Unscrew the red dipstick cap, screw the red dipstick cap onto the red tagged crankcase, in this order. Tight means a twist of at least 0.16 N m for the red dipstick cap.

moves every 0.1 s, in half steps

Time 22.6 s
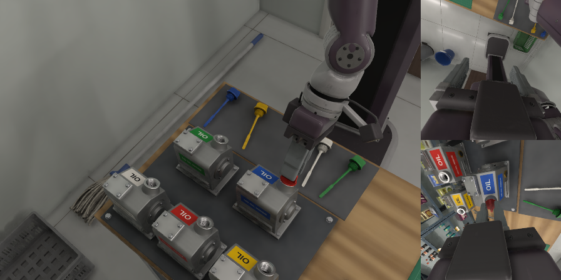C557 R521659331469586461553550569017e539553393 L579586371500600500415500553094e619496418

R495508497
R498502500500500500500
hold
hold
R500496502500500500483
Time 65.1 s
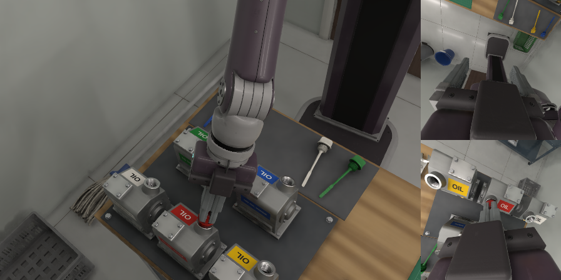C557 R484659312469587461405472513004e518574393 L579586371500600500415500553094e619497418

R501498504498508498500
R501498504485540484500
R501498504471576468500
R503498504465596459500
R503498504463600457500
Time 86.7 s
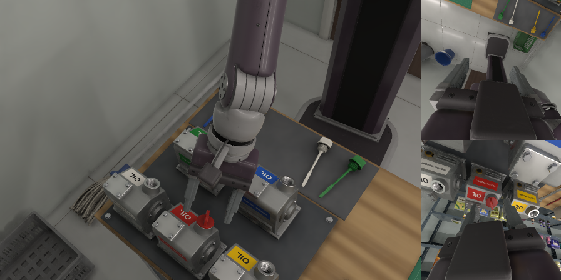C557 R484657314469586461594523476057e519568393 L579586371500600500415500553094e619497418

R530422538500500500520
R530420538
R526430534502500500504
R518452526
R508476515
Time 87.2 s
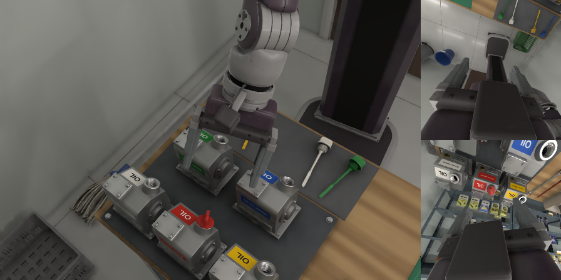C557 R491639322469586460594523476094e523545398 L579586372500600500415500553094e619497418

R503490508
hold
hold
hold
hold
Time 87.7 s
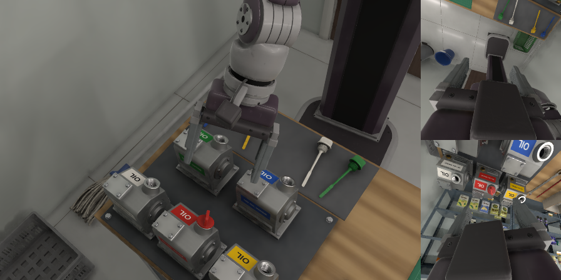C557 R492637323469587461594523476094e523544399 L579586371500600500415500553094e619497418

hold
hold
hold
hold
hold
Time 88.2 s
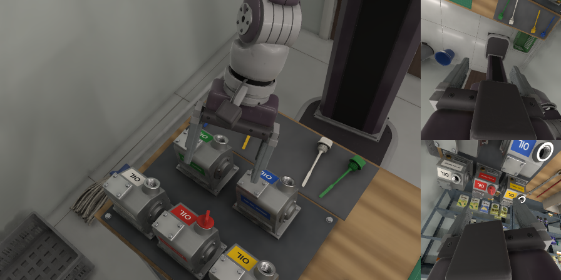C557 R492637323469587461594523476094e523544399 L579586371500600500415500553094e619497418

hold
hold
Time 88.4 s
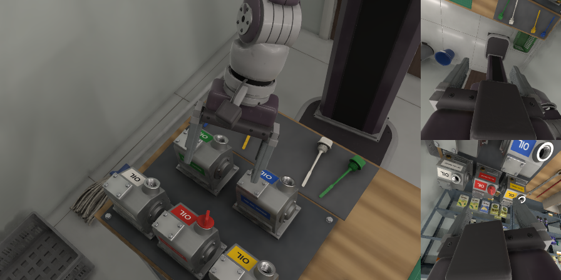C557 R492637323469587461594523476094e523544399 L579586371500600500415500553094e619497418

hold
hold
hold
hold
hold
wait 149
done
